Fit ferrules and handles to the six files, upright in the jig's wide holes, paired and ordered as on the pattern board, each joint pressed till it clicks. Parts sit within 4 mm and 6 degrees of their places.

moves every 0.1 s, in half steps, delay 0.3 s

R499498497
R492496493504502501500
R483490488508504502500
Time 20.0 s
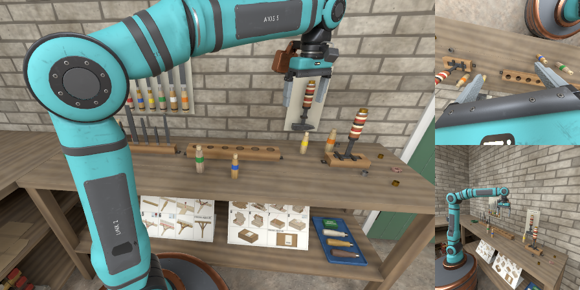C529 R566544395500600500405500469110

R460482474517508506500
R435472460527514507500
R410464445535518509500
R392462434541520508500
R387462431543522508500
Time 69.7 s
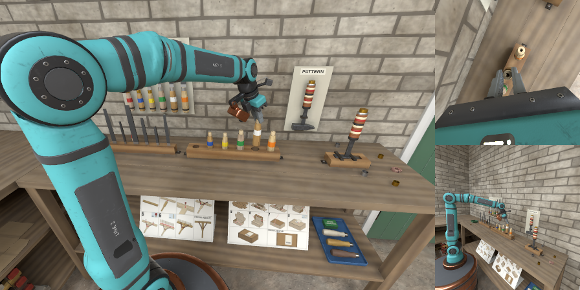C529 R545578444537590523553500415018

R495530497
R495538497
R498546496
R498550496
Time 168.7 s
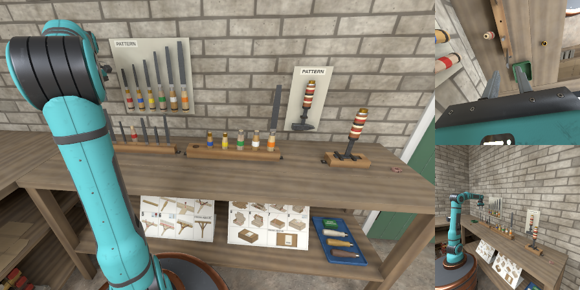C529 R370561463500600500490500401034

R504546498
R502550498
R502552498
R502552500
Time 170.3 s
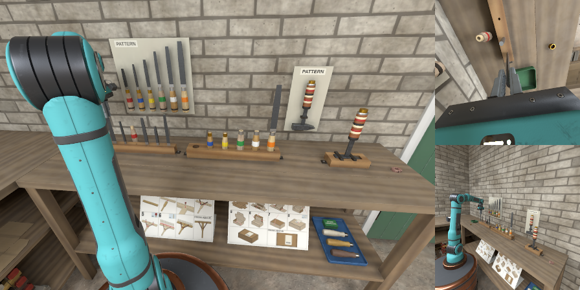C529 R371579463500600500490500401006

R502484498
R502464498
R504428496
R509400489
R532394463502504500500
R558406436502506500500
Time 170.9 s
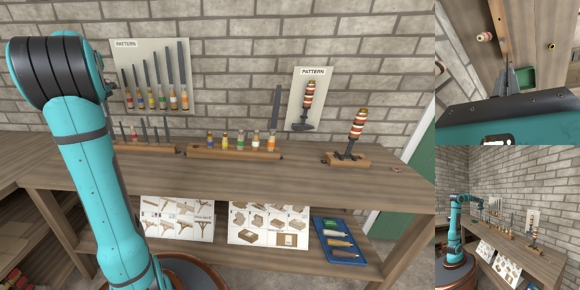C529 R371576463500600500490500401005

R590428420500508500500
R614446421500508500500
R633460437
R643466453500506498500
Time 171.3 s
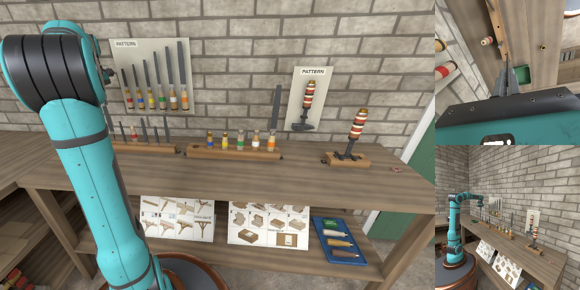C529 R375562458500600500488500401005

R651470466
R652472477
R654474486
R656474489
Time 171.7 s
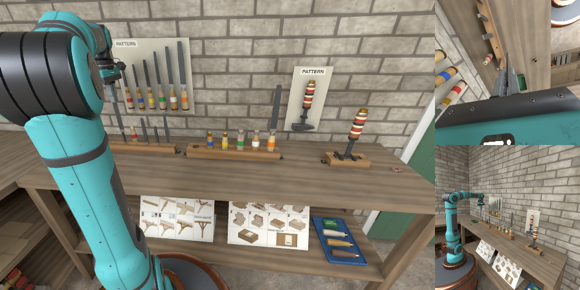C529 R395556449500600500485500401005

R657474491500502500500
R657474491
R657474491
R657474490
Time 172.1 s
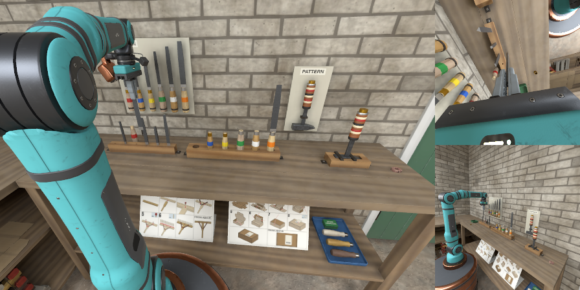C529 R418552446500600500484500401005

R657474492
R657474492
R657474494500502498500
R657476494
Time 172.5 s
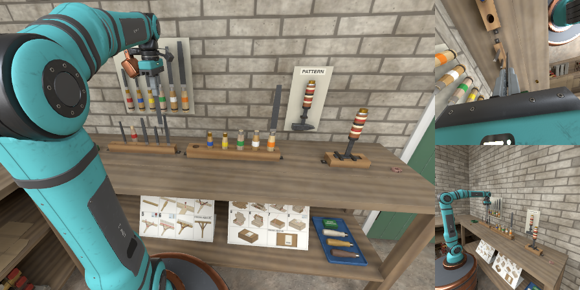C529 R441548445499600500483500401005

R657478493
R657480495
R657480494500498498500
R658480496500496498500
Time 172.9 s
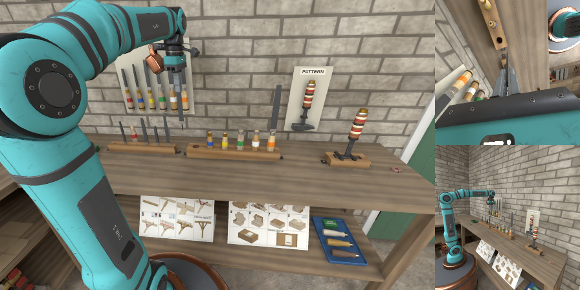C529 R465545444499600500483500402005

R658484496500496498500
R658484497500494498500
R658486498
R658486499500494498500
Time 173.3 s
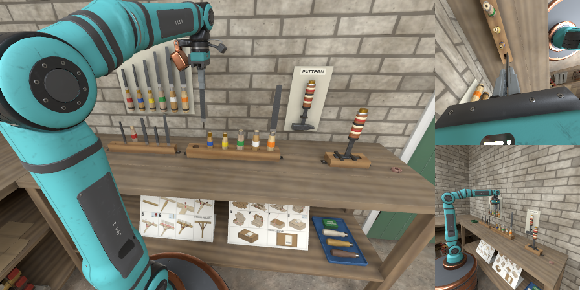C529 R488542444499600500483500401005

R660486498500494498500
R657486497500494498500
R653488497500494498500
R645488500
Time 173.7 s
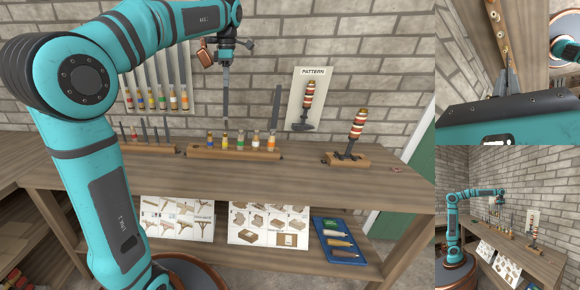C529 R512540444499600500486500401005

R619490500500496498500
R588492498
R550494498
hold
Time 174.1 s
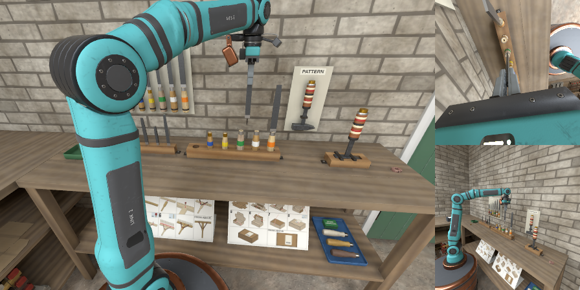C529 R535539444500600500489500401005

R508496499
hold
hold
hold
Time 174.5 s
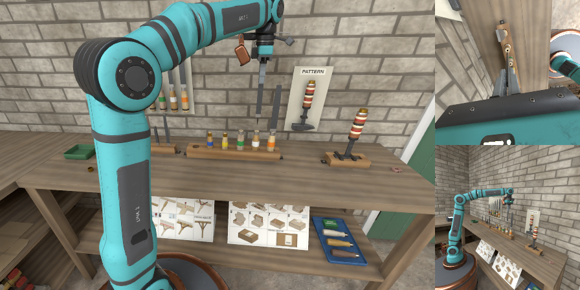C529 R543538444500600500490500401005

hold
hold
R498496496
R495496494
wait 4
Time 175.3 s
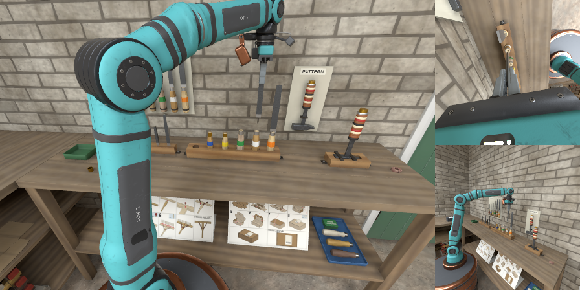C529 R543538444500600500490500401005

R500510498
R500522498
R500532496
R500532496
R498530496
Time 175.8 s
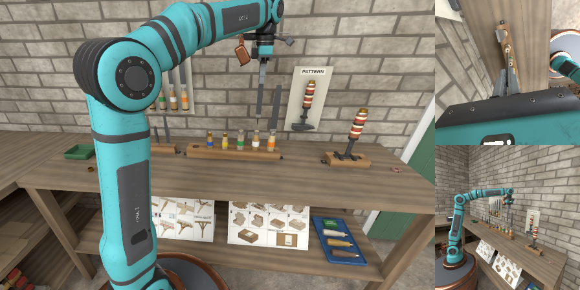C529 R543538444500600500490500401005

R498530496
R498530498
R500534498
R500536498
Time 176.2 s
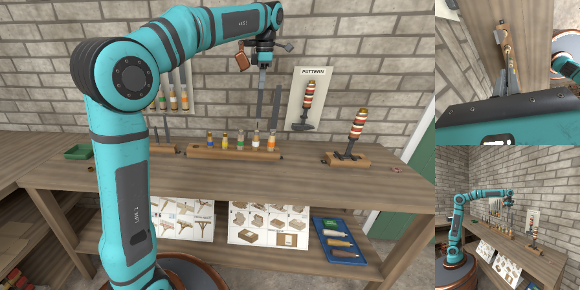C529 R543544443500600500490500401005

R498540496
R498542496
R498542496
R500540498
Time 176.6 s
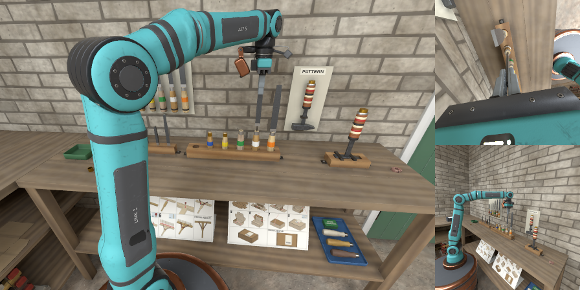C529 R543549444500600500490500401005

R500536498
R500536500
hold
hold
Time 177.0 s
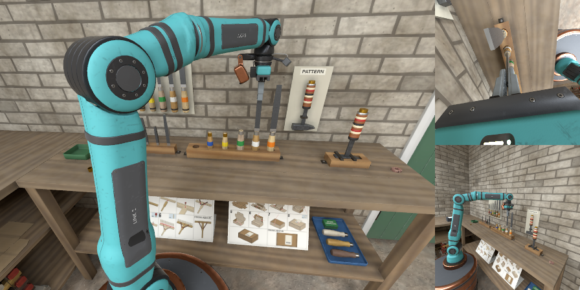C529 R543554443500600500490500401005

hold
R500528500500500502500
R500520500
R500506500
R500492500
R500484498
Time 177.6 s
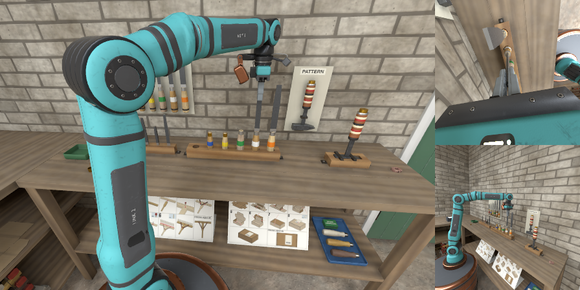C529 R543554443501600500490500401005

R498476496
R497474494
hold
hold
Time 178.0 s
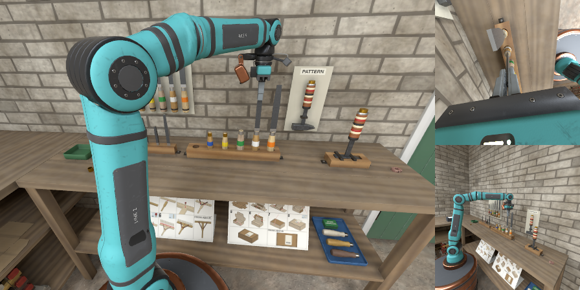C529 R543554444500600500490500401005

hold
hold
R498506498
R498516498
R498518498
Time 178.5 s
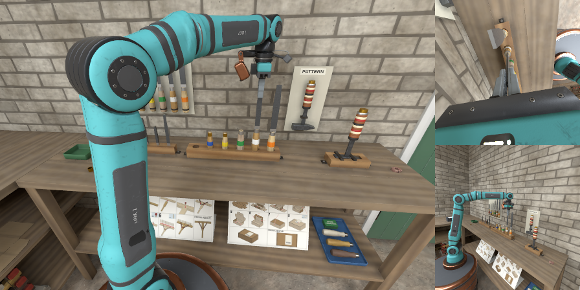C529 R543552444500600500490500401005

R500512496500500500529
hold
hold
R498498498
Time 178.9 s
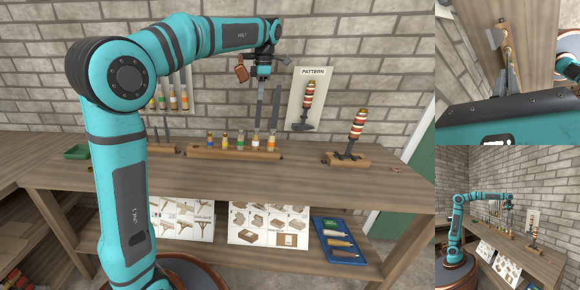C529 R543554444500600500490500401005

R498496498
R498484498
R498466498
R496434498
R486410499
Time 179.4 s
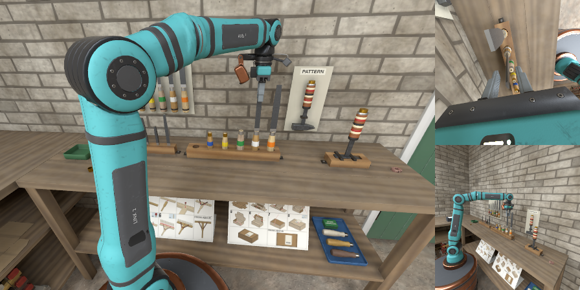C529 R543555444500600500490500401034

R448422503
R408452508
R373490513
R357514515
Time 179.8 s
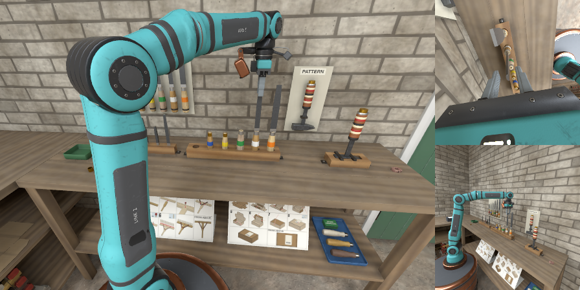C529 R543547444500600500490500401034

R353528515
R353534515
R353536515
R353538515
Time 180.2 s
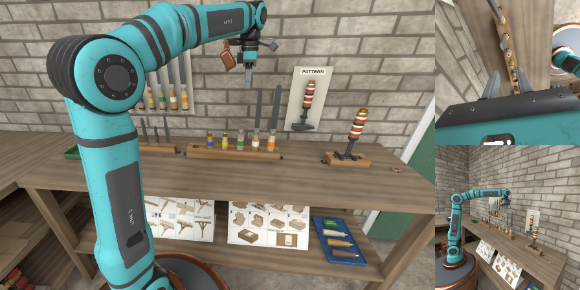C529 R527543446500600500490500401034

R353538515
R353538515
R353536515
R353536515
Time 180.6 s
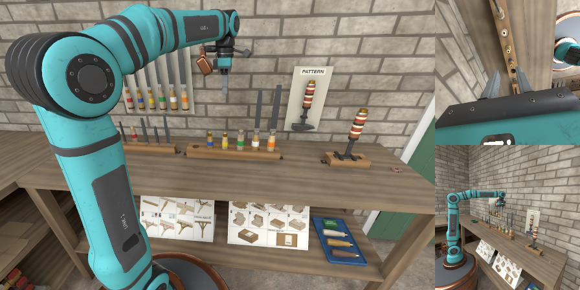C529 R505548448500600500490500401034

R353538517
R351538516
R351536518
R351536518
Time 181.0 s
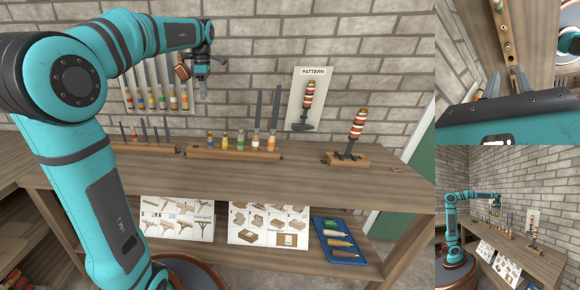C529 R483554451501600500490500401034

R357536517
R367534516
R391528511
R420520508
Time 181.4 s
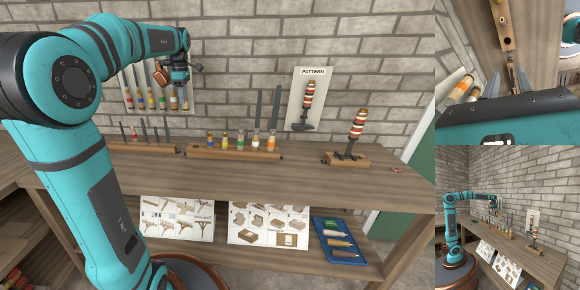C529 R461560454501600500490500401034

R452512505
hold
hold
hold
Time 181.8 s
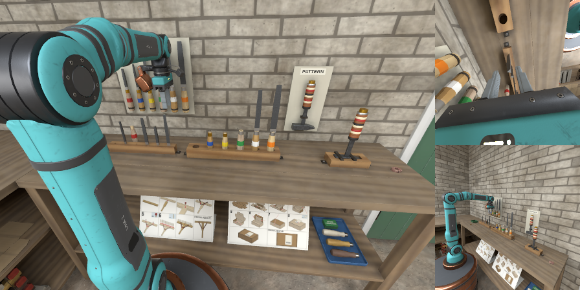C529 R443565456501600500490500401034

hold
R500508498
R500518498
R500534496
R500544496
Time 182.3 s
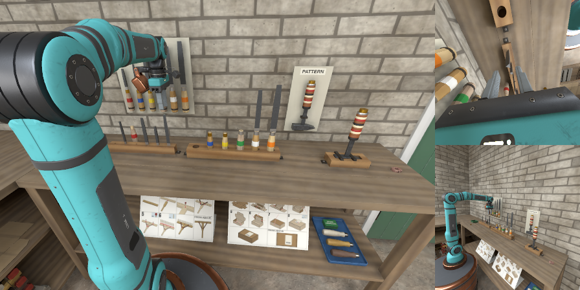C529 R440566457500600500490500401034

R500550498
R500552498
R500552498
R500550498
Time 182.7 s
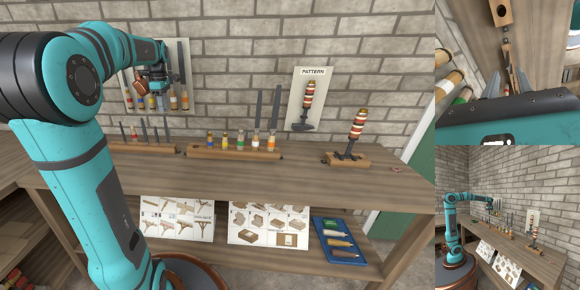C529 R440570457500600500490500401034

R500544498
R500538498
R500524498
hold
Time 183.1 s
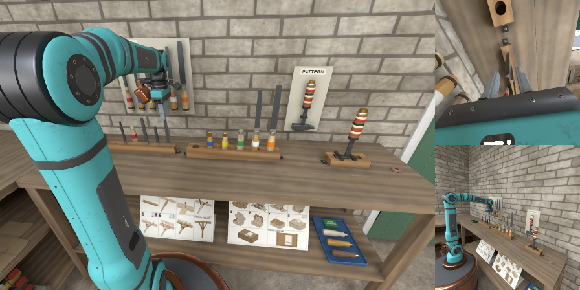C529 R440578457500600500490500401034

hold
R500500498500498500466
hold
hold
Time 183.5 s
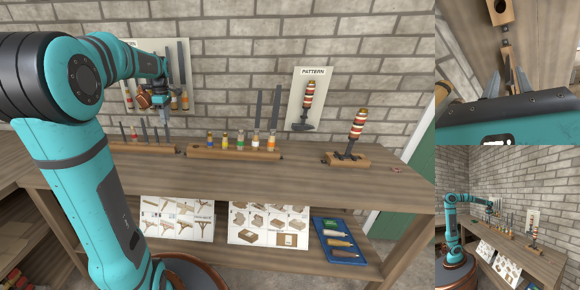C529 R440583457500600500490500401034

hold
hold
hold
R498484498
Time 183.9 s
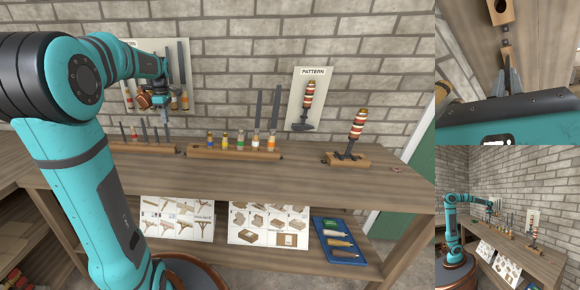C529 R440584457500600500491500400012

R500468498
R500434498
R508406497
R534390495
R566390494
R598404493
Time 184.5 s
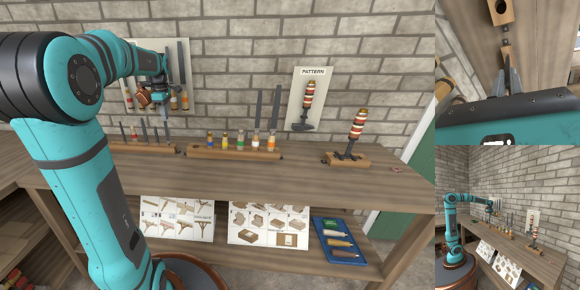C529 R440579457500600500491500400012

R620416491
R630428490
R635434487
R639442485500494498500
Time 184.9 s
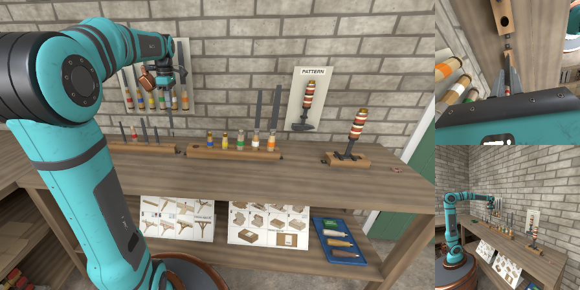C529 R450563456499600500491500400012

R641450481500490498500
R643458477500486498500
R645464475500484498500
R645470474500486498500
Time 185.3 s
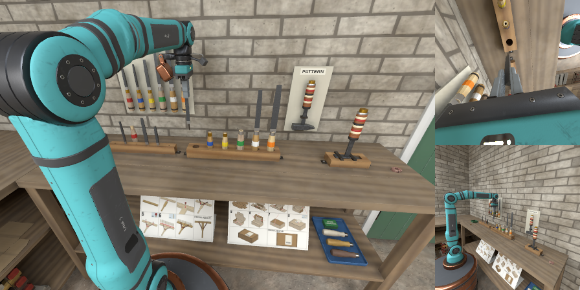C529 R470553455499600500492500400012

R645474473500488498500
R646476472500498498500
R646478472500508498500
R640478473500516498500
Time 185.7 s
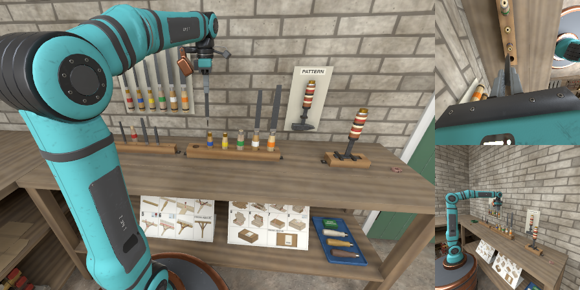C529 R492548452499600500499500400012

R632482474500518498500
R605484477500514498500
R577488482500510500500
R545492489500506500500
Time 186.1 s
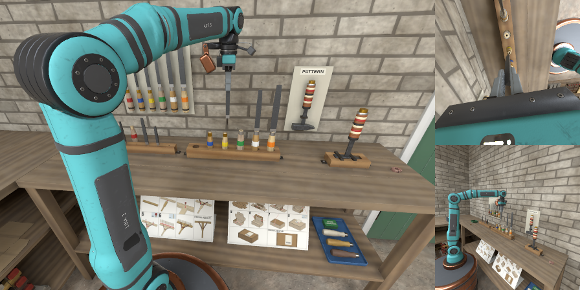C529 R514545448499600500496500400012

hold
hold
hold
hold
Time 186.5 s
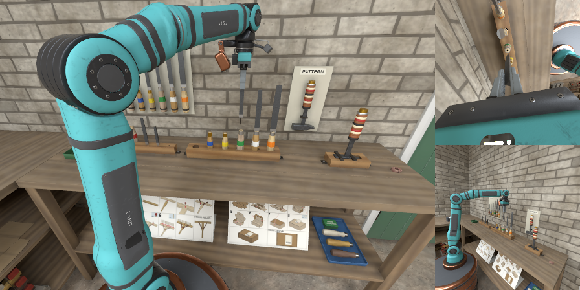C529 R526543446499600500491500400012

hold
R498508498
R498520498
R498530498
R498534498
R498530498
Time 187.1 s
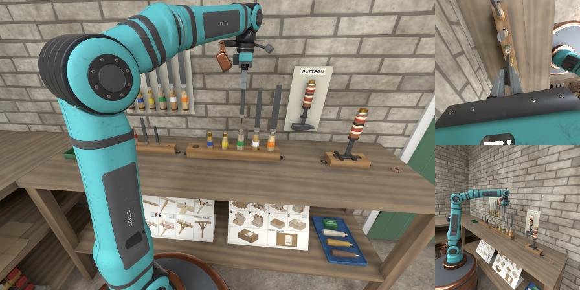C529 R526544446500600500490500400012

R498528498
R498524498
R498522496
hold
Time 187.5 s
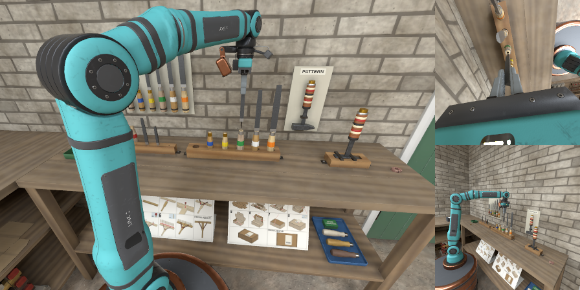C529 R526549446499600500490500400012

hold
R500500498
hold
hold
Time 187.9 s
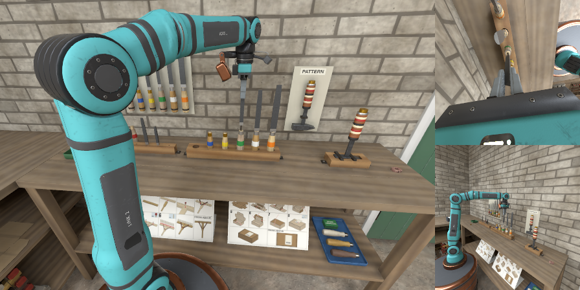C529 R526553446499600500490500400012

hold
R498504496
R498514496
R498526496
R500534498
R500538498
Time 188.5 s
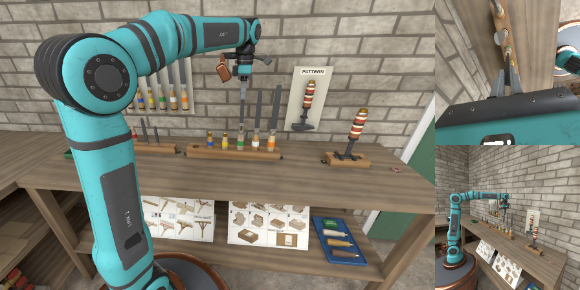C529 R526554446499600500490500400012

R500538498
R498536496
R498536498
R500538500
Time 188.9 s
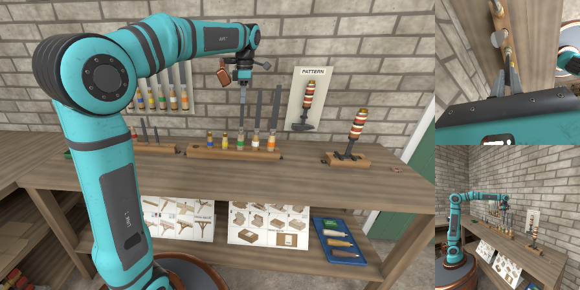C529 R526559446500600500490500400012

hold
hold
hold
hold
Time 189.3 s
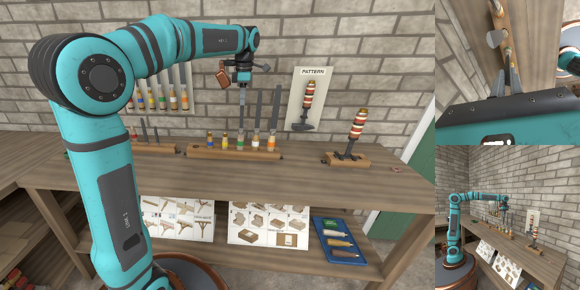C529 R526560445500600501490501400012

hold
R500526500
R502518500
R502504500
R502492500
R500482498
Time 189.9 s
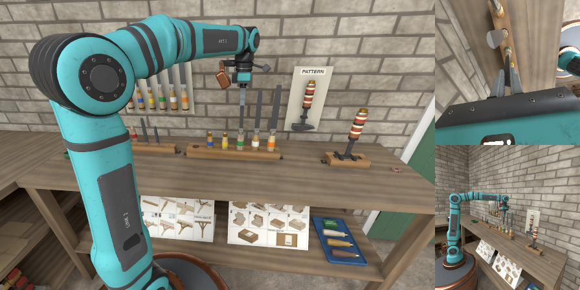C529 R526560445500600500490500400012

R498476496
R497474494
hold
hold
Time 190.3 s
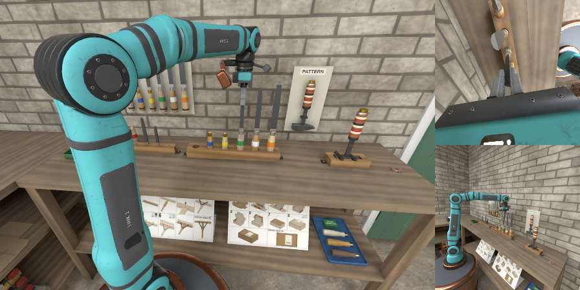C529 R526560446499600500490500400012

hold
hold
R498496498
R498498498
R498506498
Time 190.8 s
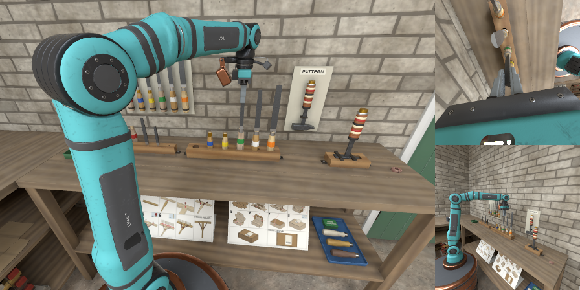C529 R526557446499600500490500400012

R498516498
R500516498
R500512498500500500522
hold
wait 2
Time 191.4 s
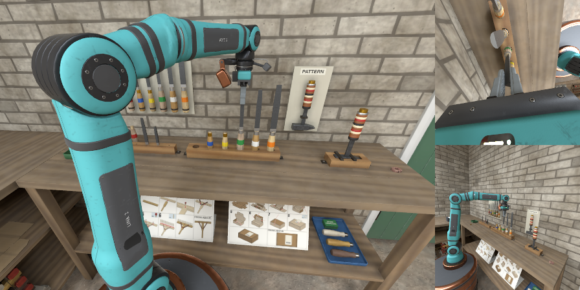C529 R526559446500600500490500400012

R498496496
R498482496
R498464496
R492430499
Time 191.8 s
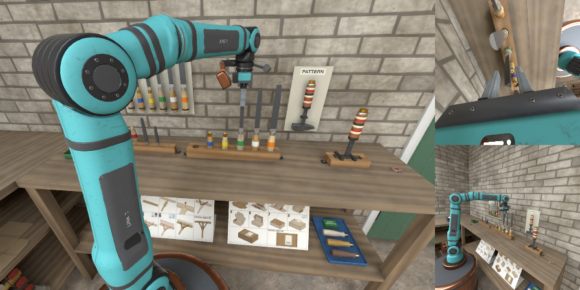C529 R526560446499600500490500400034

R480406502
R443418510
R403450517500500498508
R368490525
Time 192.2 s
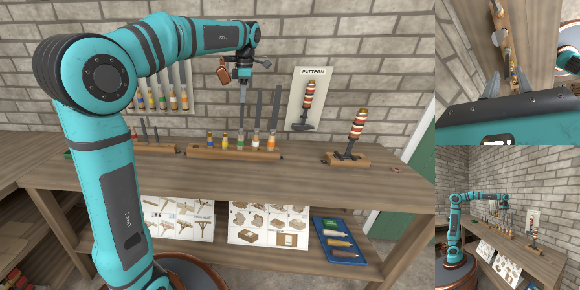C529 R526554446500600500490500400034

R352514528
R348528531
R348534531
R348536531
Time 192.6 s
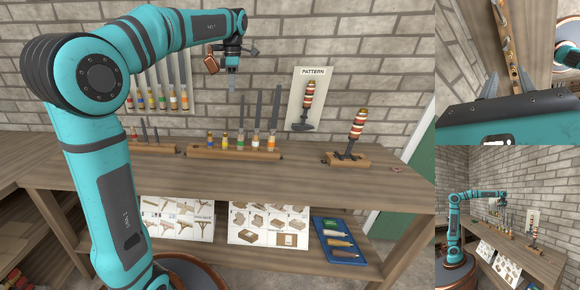C529 R512547449501600500490500400042

R346536531
R346536531
R346536531
R346536531
